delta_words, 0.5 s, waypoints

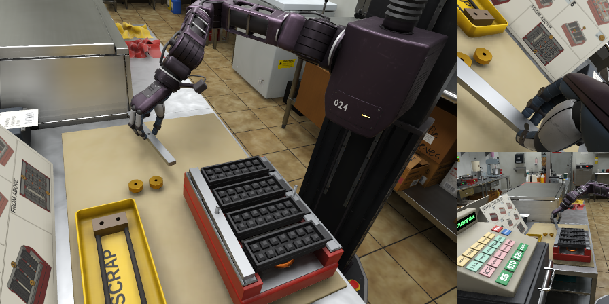R -142 416 607, -3 100 -2, -80 -4 -60, 13, tips 13 26 104, 20 52 105, 5 52 106, -9 35 48, -18 34 44. Base. Camera 484, 7 60 80, 99 -11 0

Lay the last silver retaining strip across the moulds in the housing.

R right 69 up 33 near 42 ccw 38 close 13t501513496i499494498m500492497r500500500l500500500 B500500500
